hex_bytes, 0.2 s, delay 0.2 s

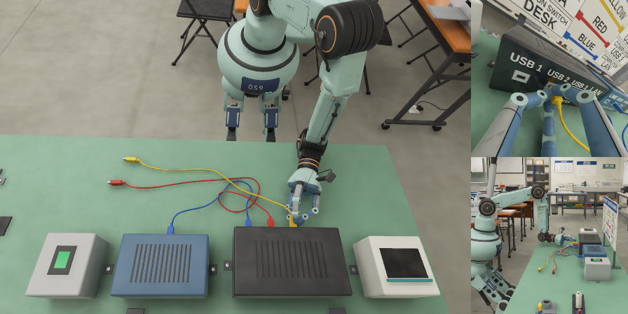R 204 666 218, -29 9 -95, -96 -3 29, 3, tips 0 -3 144, 12 5 145, -11 5 145. Base. Camera 713, 5 85 53, 100 -6 0

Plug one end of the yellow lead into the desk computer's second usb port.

80F7F086F800800800D88800800800800800800800800800800800800
